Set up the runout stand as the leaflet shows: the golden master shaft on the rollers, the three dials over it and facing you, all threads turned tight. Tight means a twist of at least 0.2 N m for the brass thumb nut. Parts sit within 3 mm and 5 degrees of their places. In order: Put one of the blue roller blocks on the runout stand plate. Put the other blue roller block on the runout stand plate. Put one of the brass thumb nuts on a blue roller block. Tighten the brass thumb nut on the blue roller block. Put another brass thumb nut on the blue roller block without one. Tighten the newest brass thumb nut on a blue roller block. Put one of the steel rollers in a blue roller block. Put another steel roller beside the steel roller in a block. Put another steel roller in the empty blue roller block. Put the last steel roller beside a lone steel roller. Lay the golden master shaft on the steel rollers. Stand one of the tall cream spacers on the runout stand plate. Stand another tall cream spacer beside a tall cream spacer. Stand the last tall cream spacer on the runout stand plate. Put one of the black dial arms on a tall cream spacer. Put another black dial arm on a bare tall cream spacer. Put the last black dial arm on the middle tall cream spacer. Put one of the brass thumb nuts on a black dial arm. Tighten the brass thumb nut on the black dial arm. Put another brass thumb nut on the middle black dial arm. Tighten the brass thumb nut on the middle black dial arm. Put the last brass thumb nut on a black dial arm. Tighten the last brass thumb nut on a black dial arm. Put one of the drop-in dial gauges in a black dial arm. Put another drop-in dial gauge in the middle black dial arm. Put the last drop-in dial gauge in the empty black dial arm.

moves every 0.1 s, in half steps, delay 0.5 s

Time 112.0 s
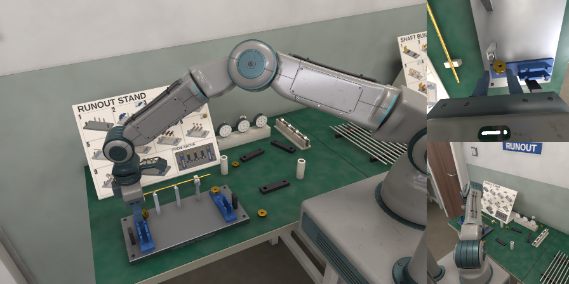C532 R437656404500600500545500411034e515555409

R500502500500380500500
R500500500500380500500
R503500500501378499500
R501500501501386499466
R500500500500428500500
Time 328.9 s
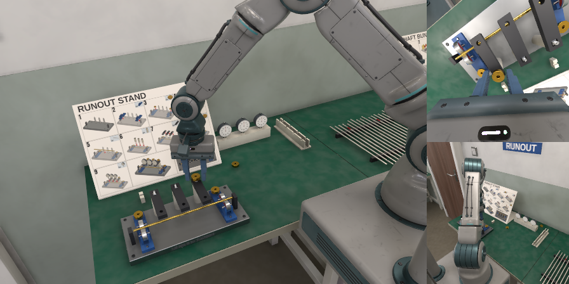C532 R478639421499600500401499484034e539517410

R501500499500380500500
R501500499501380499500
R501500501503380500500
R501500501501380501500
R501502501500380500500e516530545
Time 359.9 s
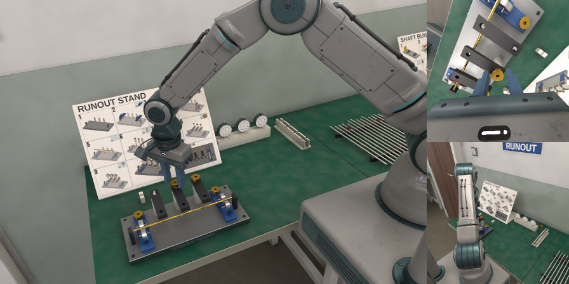C532 R463638415501600500405500530034e530523402

R500500500501380499500
R500502500499380499500
R501500501500380500500e513522545
R501500501500380500500
R500500500501378499500
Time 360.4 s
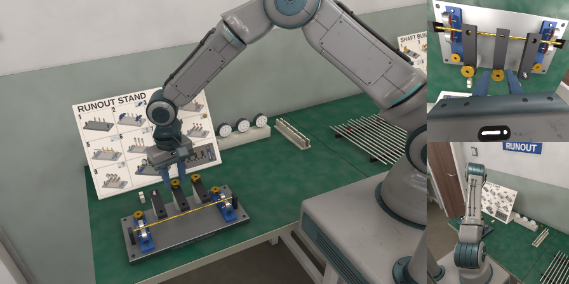C532 R464638415500600500432500427034e534525413

R501502499501378499500
R501502499500380500500
R501500501500380500500
R501500501500380500500e509530537
R500502500499380499500
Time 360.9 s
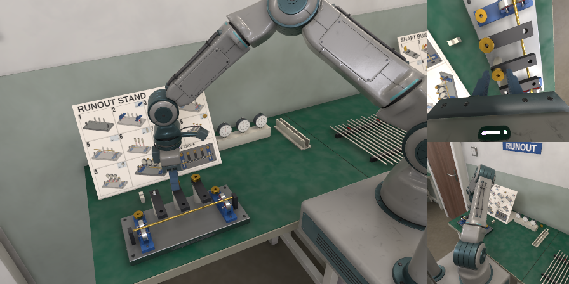C532 R464638415500600500536500407034e537531424

R500502500500380500500
R500500500500378500500
R501500499501378499500
R500502500500390500466e506530524
R500500500500434500500
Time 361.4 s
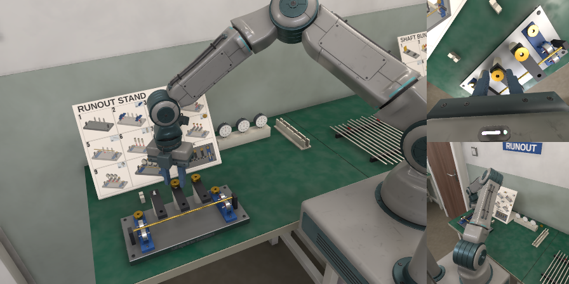C532 R464639415500600500600500492034e539538433

R501500501500478500500
hold
hold
hold
R501500501500550500500
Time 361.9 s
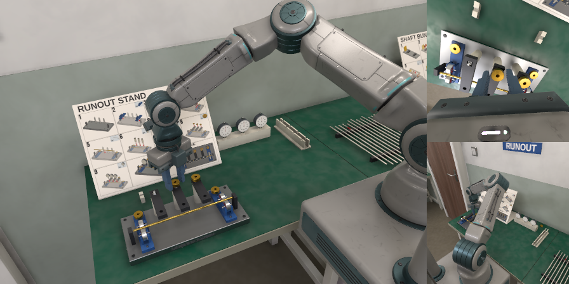C532 R463639415500600500556500583025e541544439

R501500501500600500500
R501500501500620500500e493474477
R501500501500622500500
R501500501500624500500
R501500501500624500500
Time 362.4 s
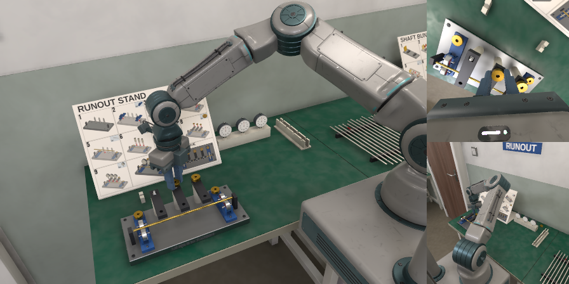C532 R463639415500600500556500583024e541544439

R500500500501622501500e491474468
R500498500501622501500
R500498500500622500500
R500498500500620500500
R500498500500620500500
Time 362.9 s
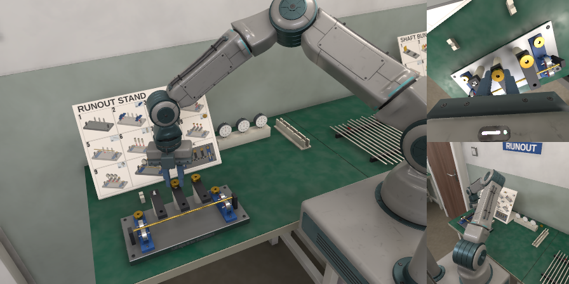C532 R463639415500600500597500476024e538536431

R500498500500622500500
R501498499500622500500
R501498499500620500500e491484465
R501498499500620500500
R501498499499622501500
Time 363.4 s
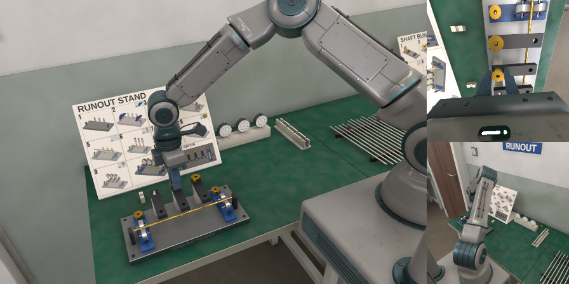C532 R463639415500600500531500405024e536531423

R501498499500622500500
R500498497500620500500
R500498497499620501500
R500498497499620501500
R499498499500620500500
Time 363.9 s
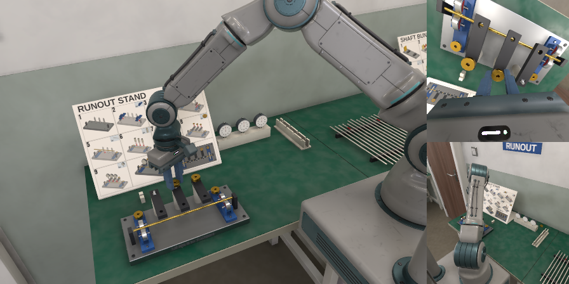C532 R464639416501600500420500440024e533525411

R499498499500620500500e491496463
R499498499501622501500
R497498497500622500500
R497498497499620501500
R497498497500612503510
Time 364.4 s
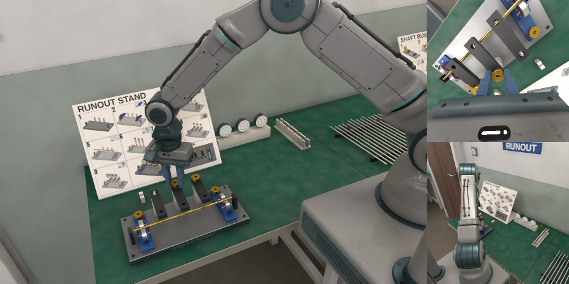C532 R464639416501600500407501536024e530523402

R497498497501570501500
R501500499500518500500
R503500503500454500500
R503500503500404500500
R500500500501382499500
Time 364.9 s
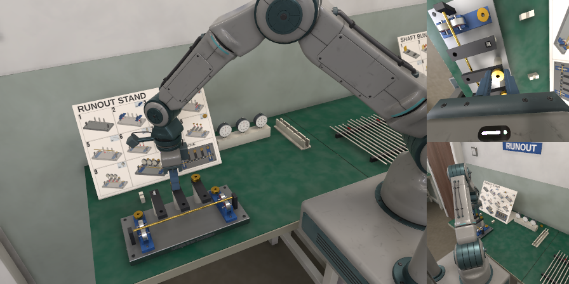C532 R463639415500600500501500600034e526523389

R500500500501380499500
R500500500500380500500
R501500501500378500500
R501500501500378500500
R501500499501380499500
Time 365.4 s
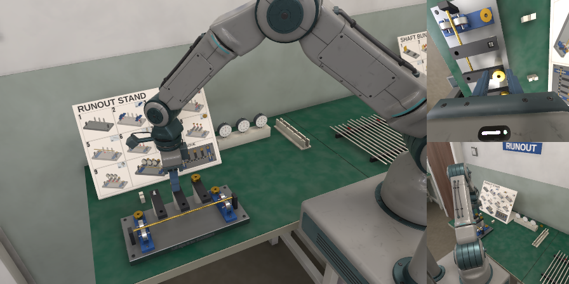C532 R464639415500600501456500590034e527523393

R501500501501380499500
R501500501499380499500
R501500501499380499500e514512549
R500500500500378500500
R500500500500378500500
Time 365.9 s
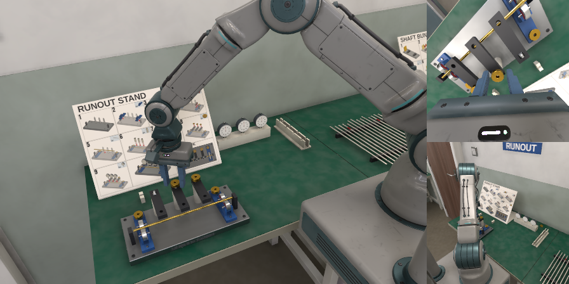C532 R463639415500600501400500499034e530523403

R501500501501380499500
R501500501501380499500
R503502500500380500500
R500500500500380500500e513522542
R500500500500380500500
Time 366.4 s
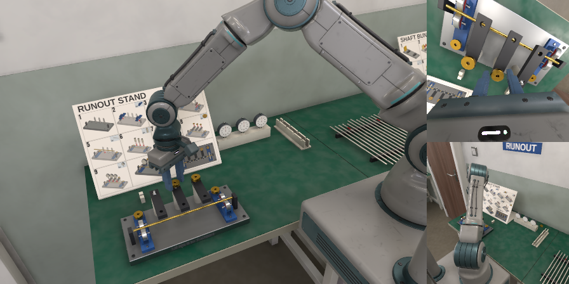C532 R464639415500600500458500409034e534527415

R500500500500380500500
R503500500501380499500
R501500501501378499500
R500502500499378499500
R500500500499380499500e509532535
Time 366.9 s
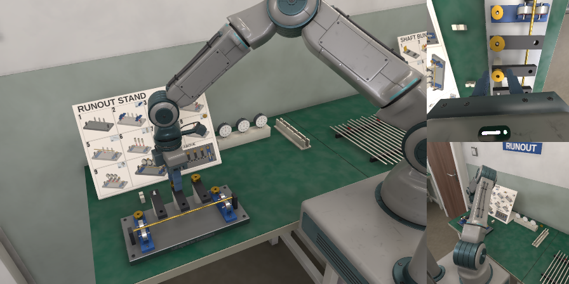C532 R463639415500600500554500416034e536530423

R501500499500380500500
R501500499500378500500
R500500500500386500466
R500500503500430500500
R501500501500474500500
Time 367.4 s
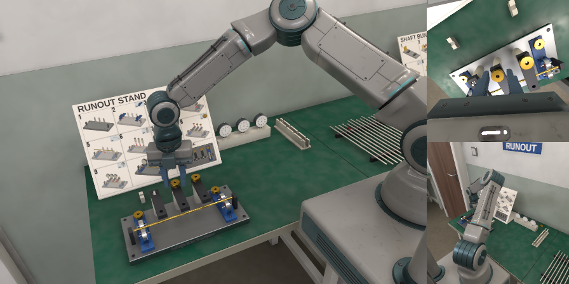C532 R463639415501600500597499524034e539539434

hold
hold
hold
R501500501500552500500e498494494
R500500500500602500500
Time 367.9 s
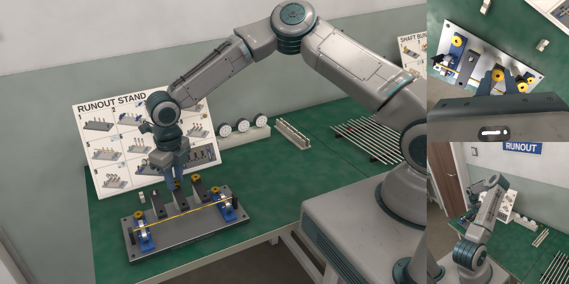C532 R463639415500600500553500585025e541544438

R500500500500620500500
R501500501501622501500
R501500501501622501500e492472473
R501500501500622500500
R501500501500622500500
R501500501500622500500
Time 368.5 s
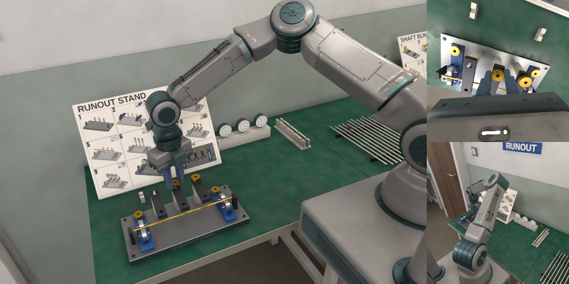C532 R463639415500600500586500551025e540540435

R501500501500620500500
R501500501500620500500
R503500500500622500500e489480464
R503500500500622500500
R501500499500622500500
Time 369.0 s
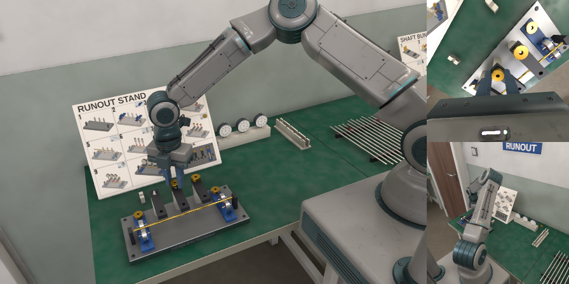C532 R463639415500600500583500445025e537533427

R501500499500620500500
R501500499500620500500
R501500499500620500500
R501500499500622500500e489490464
R500500497499622501500
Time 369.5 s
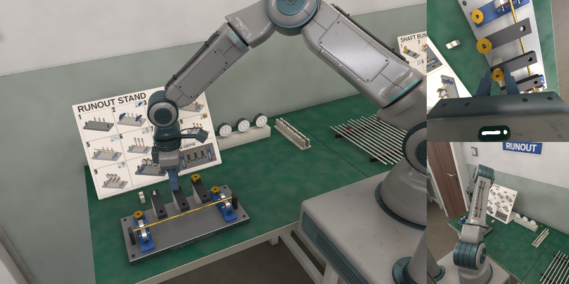C532 R463639415500600500486500401025e534527417

R500500497499620501500
R499500496499620501500
R499500496499620501500
R499500496499620501500
R499500496500620500500
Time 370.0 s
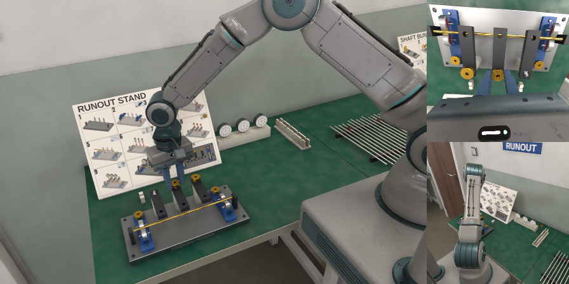C532 R464639416500600500409501460025e532525408

R497500494500620500500
R496500496499620501500
R496500496499612501510
R496500496499572501509
hold
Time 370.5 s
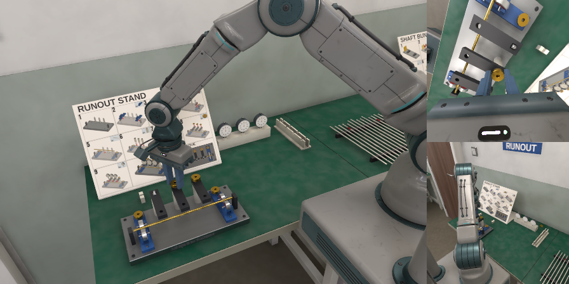C532 R464639416501600500424500565025e528523397

R503500503500504500500
R503498503500492500500
R500498500501450499500
R500500500503404500500
R501500501500382500500
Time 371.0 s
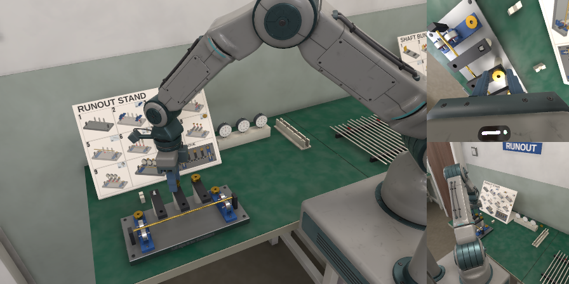C532 R463640415500600500513500599035e525524387

R501500501500380500500
R501500501500380500500
R500500500500378500500
R500500500500378500500
R500500500500380500500
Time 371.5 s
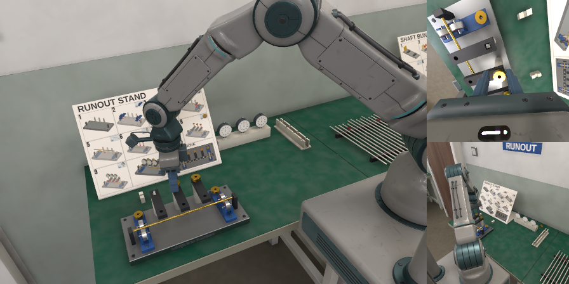C532 R463639415500600501466500594034e527523392

R501500501501380499500
R501500501501380499500e514510546
R501500499500380500500
R501500501500380500500
R501500501500380500500
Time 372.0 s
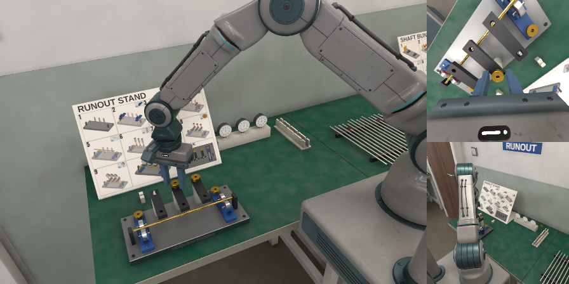C532 R463639415500600500402500521034e529523400

R500500500500380497500
R500500500501378499500
R501500499500378500500
R503500500500380500500
R501500501500380500500
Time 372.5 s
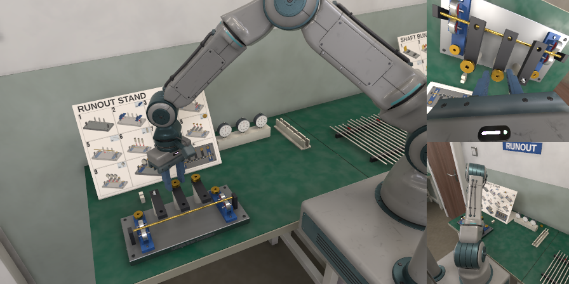C532 R464639415500600500448500415034e534526414

R500502500501380499500e510528542
R500500500501380499500
R501500501500380500500
R500500500499378499500
R500502500500378497500
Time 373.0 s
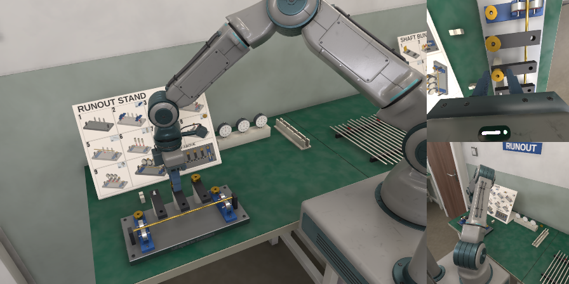C532 R464639415500600500554500416034e537531424

R500502500500380500500
R501500499500380500500
R503500500500388500466e508528527
R500500500500428500500
hold
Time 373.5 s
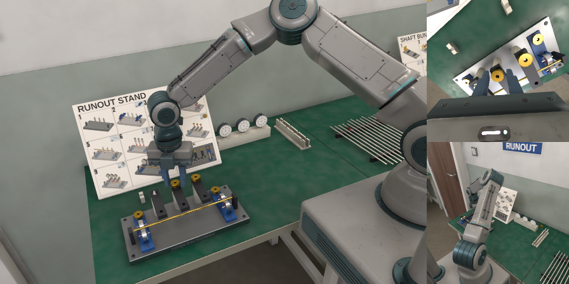C532 R463639415501600500599499513034e539539433

R501500501500496500500
hold
hold
R501500501500550500500
R500500500500600500500
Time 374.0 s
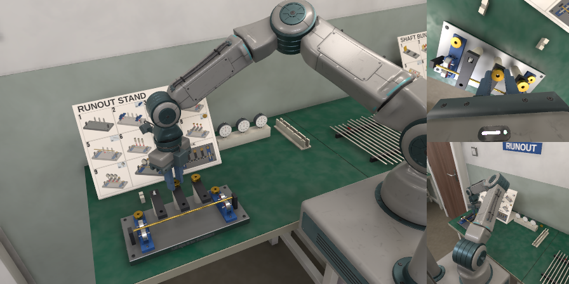C532 R463639415500600500555500584024e540543438

R500500500500622500500
R501500501500622500500e493474474
R501500501500622500500
R501500501501622501500
R501500501501622501500
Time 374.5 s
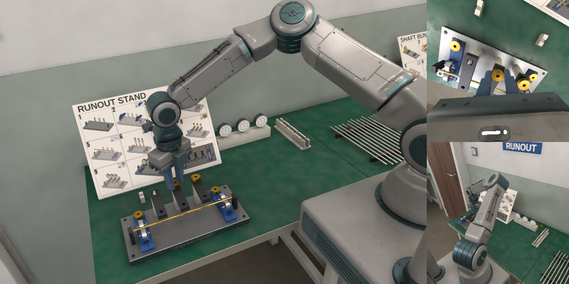C532 R463639415500600500579500561024e540541436

R501500501500620500500
R501500501500620500500e491480468
R501500501500622500500
R503500500500622500500
R503500500500620500500
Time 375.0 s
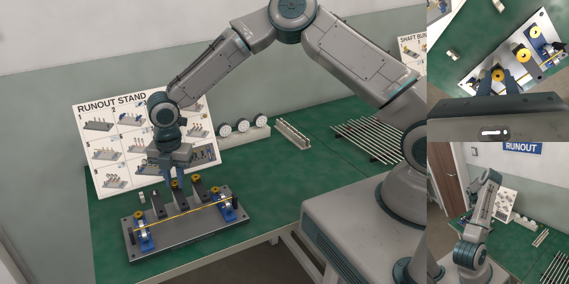C532 R463639415500600500589500454024e537534427

R503500500500620500500
R501500499500622500500
R501500499500622500500
R501500499500620500500e489488464
R501500499500620500500
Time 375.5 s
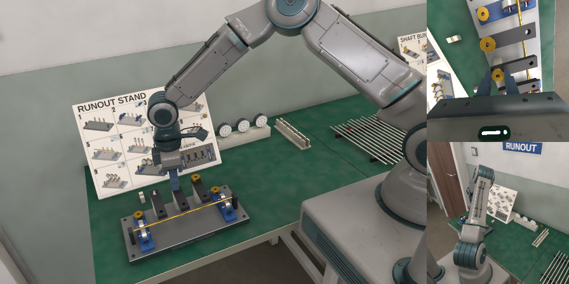C532 R463640415500600500497500400024e535528418

R500500497499622501500
R500500497499622501500
R499500496499620501500
R499500496499620501500
R499500496500620500500
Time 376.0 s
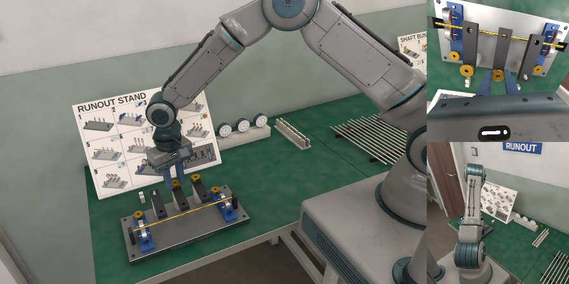C532 R464640416501600500409501459024e531525407

R497500494500620500500
R497500494499620501500
R496500496499620501500e489502464
R496500496500612500510
R496500496500572500500
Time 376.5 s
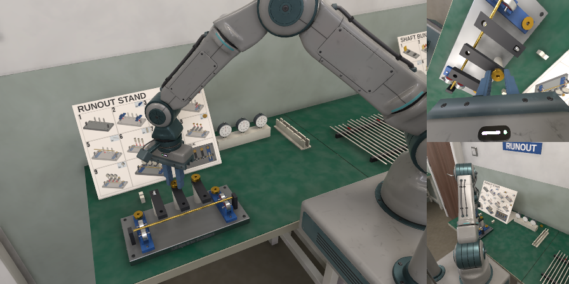C532 R464640416501600500417501556024e529523398

hold
R501500501
R503498503500492500500
R501500501500450500500
R500500500500404500500
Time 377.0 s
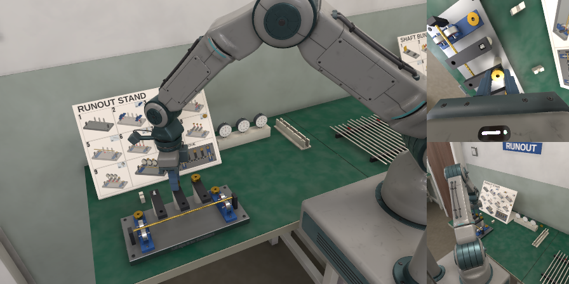C532 R463640415501600500511500599034e525524387

R501500501500384500500
R501498501501380501500
R500500500500378500500e517498546
R500500500500378500500
R501500501500380500500
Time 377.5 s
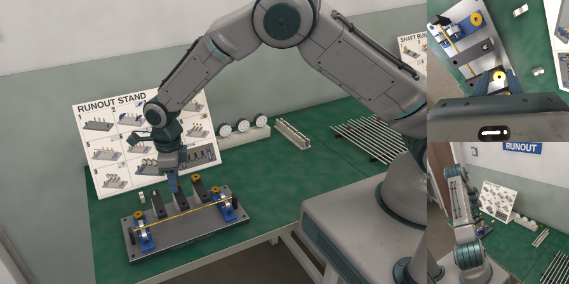C532 R464640415501600500488500599034e525524388

R501500501500380500500
R501500501501380499500
R500500500501380499500
R501500499500380500500
R501500501500380500500e514514549
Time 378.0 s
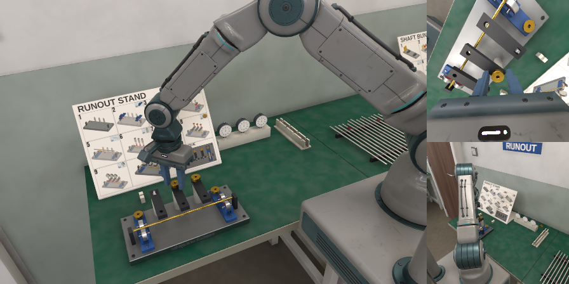C532 R463640415500600500402500521034e530523401

R501500501501378499500
R500500500501378499500
R501500499499380499500
R501502501499380499500
R501500501500380500500
